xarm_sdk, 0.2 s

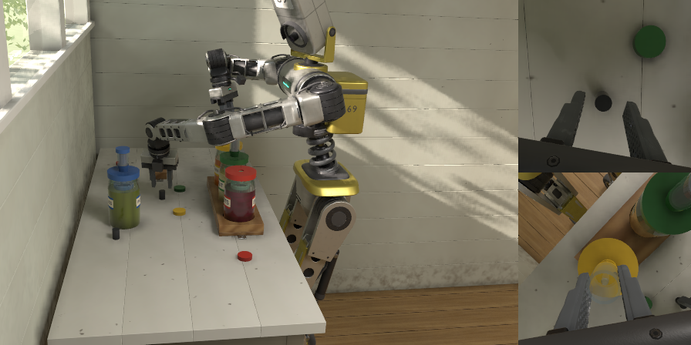R 263 -137 254, -22 14 -97, 55 84 -1, 29. L 487 -92 55, -6 -25 -97, -97 24 0, 43. Base. Camera 518 1670 750, -19 -92 -34, -98 18 5
right.set_servo_cartesian([263.2, -136.8, 254.5, -179.7, -15.2, 146.6])
right.set_gripper_position(228)
left.set_servo_cartesian([487.3, -92.4, 55.1, 179.9, -14.9, -103.6])
left.set_gripper_position(332)
base.move(0.0, 0.0, 0.0)

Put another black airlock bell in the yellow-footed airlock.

right.set_servo_cartesian([263.2, -136.8, 239.5, -179.8, -15.1, 146.6])
right.set_gripper_position(2)
left.set_servo_cartesian([486.9, -93.3, 37.1, 179.9, -15.0, -103.6])
base.move(-0.1, 0.0, 0.0)
